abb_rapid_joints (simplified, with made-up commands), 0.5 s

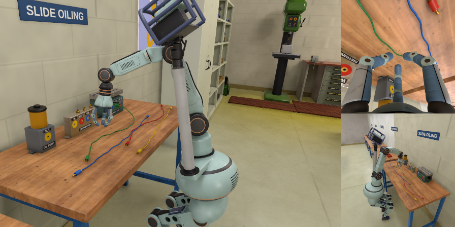R joints -33 7 100 3 58 -95, 373 271 105, 0 17 -99, -58 80 14, 27, tips 0 -21 147, 18 11 146, -19 10 147. Torso joints 142. Base. Camera -528 1111 575, 48 -82 -32, -85 -52 5
MoveAbsJ [-32.6,6.8,100.2,2.7,58.2,-95.1], v10, fine, tool0;
g_MoveTo 26.9;
Set_thumb [0.0,-21.5,146.9];
Set_index [18.3,10.7,146.5];
Set_middle [-18.9,10.5,147.1];
Set_torso [142.0];
Set_base [0.0,0.0,0.0];

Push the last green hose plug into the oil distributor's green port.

MoveAbsJ [-45.3,13.1,94.8,-3.2,61.0,-100.5], v200, fine, tool0;
g_MoveTo 27.3;
Set_index [18.1,10.7,146.5];
Set_middle [-19.9,10.3,146.8];
